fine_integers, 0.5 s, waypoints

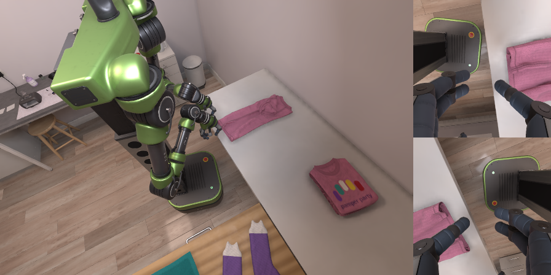R 250 -70 132, 0 0 -100, -100 0 0, 35, tips 0 -26 146, 12 25 146, -12 25 146. L 249 64 133, 0 0 -100, 100 1 0, 35, tips 0 26 145, 12 -25 147, -12 -26 147. Base. Camera 238 -662 1009, -2 55 -83, 97 -19 -15
25027,-7005,13153,-22217,22172,24,3471,0,-2644,14573,1152,2546,14632,-1151,2528,14640,24936,6421,13287,-22115,-22275,9,3483,0,2640,14517,1151,-2540,14661,-1151,-2567,14661,0,0,0

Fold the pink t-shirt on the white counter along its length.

24980,-6946,13172,-22193,22130,-11,3500,0,-2672,14579,1151,2582,14640,-1151,2564,14649,24803,6526,13327,-22043,-22379,-60,3512,0,2826,14482,1151,-2527,14624,-1151,-2539,14715,8689,-3572,1881
